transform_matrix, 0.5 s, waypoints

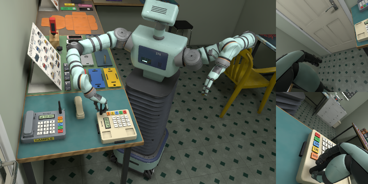R 521 -124 65, 0 0 -100, -25 97 0, 15, tips 13 26 104, 20 53 105, 5 53 105. L 378 360 313, 0 0 -100, -98 19 0, 81, tips 13 10 103, 18 -89 104, 3 -90 105. Base. Camera 1342 328 933, -75 -24 -61, -38 92 11
right matrix: -0.968 -0.250 -0.001 0.521 -0.250 0.968 0.000 -0.124 0.001 0.000 -1.000 0.065; gripper: 0.015; thumb: 0.013 0.026 0.104; index: 0.020 0.053 0.105; middle: 0.005 0.053 0.105
left matrix: -0.195 -0.981 0.003 0.378 -0.981 0.195 0.003 0.360 -0.003 -0.002 -1.000 0.313; gripper: 0.081; thumb: 0.013 0.010 0.103; index: 0.018 -0.089 0.104; middle: 0.003 -0.090 0.105
base: 0.000 0.000 0.000

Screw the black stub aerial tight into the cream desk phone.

right matrix: -0.162 -0.987 0.006 0.520 -0.987 0.162 -0.001 -0.123 0.000 -0.006 -1.000 0.066; gripper: 0.022; thumb: 0.013 0.022 0.104; index: 0.020 0.056 0.105; middle: 0.005 0.057 0.105
left matrix: -0.190 -0.982 0.002 0.378 -0.982 0.190 -0.005 0.360 0.004 -0.003 -1.000 0.313
